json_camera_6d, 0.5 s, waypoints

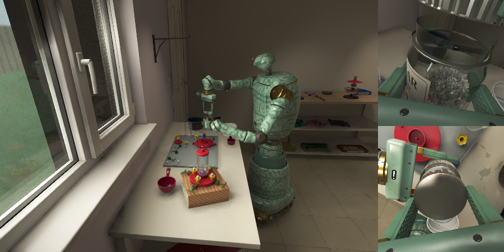R 147 -119 1592, 4 93 37, -64 -25 72, 72. L 148 -28 1641, -21 -14 97, 97 -11 20, 78. Base. Camera 1525, -4 -93 -37
{"right": {"position": [0.147, -0.119, 1.592], "rotation": [-0.764, 0.267, -0.588, -0.644, -0.253, 0.722], "gripper": 0.072}, "left": {"position": [0.148, -0.028, 1.641], "rotation": [-0.082, -0.983, -0.165, 0.974, -0.115, 0.198], "gripper": 0.078}, "base": [0.000, 0.000, 0.000]}

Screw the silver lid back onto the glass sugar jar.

{"right": {"position": [0.145, -0.112, 1.595], "rotation": [-0.766, 0.260, -0.588, -0.642, -0.254, 0.723], "gripper": 0.063}, "left": {"position": [0.146, -0.029, 1.642], "rotation": [-0.083, -0.983, -0.164, 0.973, -0.115, 0.198], "gripper": 0.068}, "base": [0.000, 0.000, 0.000]}
